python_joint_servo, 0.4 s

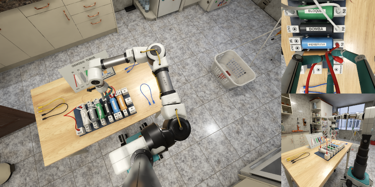R joints 100 18 -104 94 -83 79 -72, 465 49 203, 0 0 -100, 83 -55 0, 8, tips 0 5 195, 11 10 204, -4 10 201. Torso joints 385. Base. Camera 46 -29 1124, 32 -16 -93, -44 -90 0
arm.servo_j([1.746, 0.320, -1.813, 1.646, -1.444, 1.370, -1.263])
arm.gripper.move(0.008)
arm.move_thumb(0.000, 0.005, 0.195)
arm.move_index(0.011, 0.010, 0.204)
arm.move_middle(-0.004, 0.010, 0.201)
torso.move(0.385)
base.move(0.000, 0.000, 0.000)

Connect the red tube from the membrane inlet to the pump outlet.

arm.servo_j([1.738, 0.319, -1.814, 1.601, -1.440, 1.372, -1.280])
arm.gripper.move(0.025)
arm.move_thumb(0.000, 0.015, 0.192)
arm.move_index(-0.019, -0.011, 0.188)
arm.move_middle(0.017, -0.010, 0.189)
